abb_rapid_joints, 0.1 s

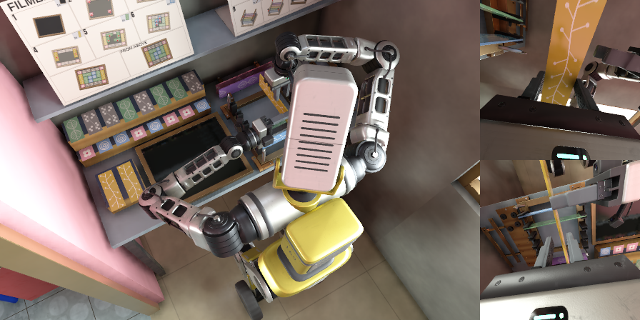R joints 113 44 -85 109 -67 103 69, 376 -159 1104, 0 0 -100, 0 100 0, 26. L joints 57 28 -78 120 80 -10 72, 314 -149 1041, 0 -100 0, 0 0 100, 57. Torso joints 393. Base. Camera -199 301 2049, 41 -21 -89, -49 -87 -1
T_ROB_R: MoveAbsJ [113.2,43.5,-85.4,109.4,-66.7,103.4,69.4], vmax, fine, tool0;
T_ROB_R: g_MoveTo 26.3;
T_ROB_L: MoveAbsJ [56.9,27.7,-78.4,120.0,80.2,-10.3,72.4], vmax, fine, tool0;
T_ROB_L: g_MoveTo 57.3;
Set_torso [393.2];
Set_base [0.0,0.0,0.0];

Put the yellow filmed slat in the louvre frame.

T_ROB_R: MoveAbsJ [113.4,43.8,-85.2,109.8,-66.4,103.5,69.6], vmax, fine, tool0;
T_ROB_L: MoveAbsJ [56.5,27.6,-78.1,120.3,78.8,-10.6,73.2], vmax, fine, tool0;
T_ROB_L: g_MoveTo 47.4;
Set_base [32.5,0.7,4.3];
